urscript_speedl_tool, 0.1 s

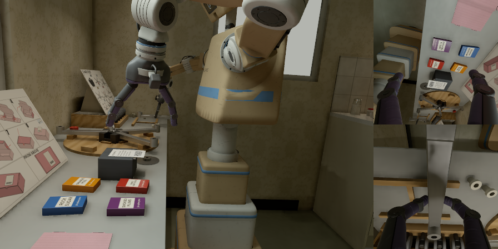R -192 276 1678, -26 97 -2, 7 0 -100, 23, tips 0 -20 145, 0 20 146. L -93 107 567, -11 95 29, -94 0 -34, 126, tips 0 75 146, 0 -74 147. Base. Camera 1125, 1 19 98, 100 -6 0

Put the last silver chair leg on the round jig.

speedl(in_tool([-0.001, 0.011, -0.009, 0.02, 0.00, -0.01]), a=5) # right
rq_move(238) # right
set_thumb([0.000, 0.000, 0.000]) # right
set_index([0.000, 0.000, 0.000]) # right
speedl(in_tool([0.013, 0.002, 0.000, 0.00, 0.00, 0.00]), a=5) # left
rq_move(0) # left
set_thumb([0.000, 0.000, 0.000]) # left
set_index([0.000, 0.000, 0.000]) # left
set_base([-0.068, 0.164, -0.01])
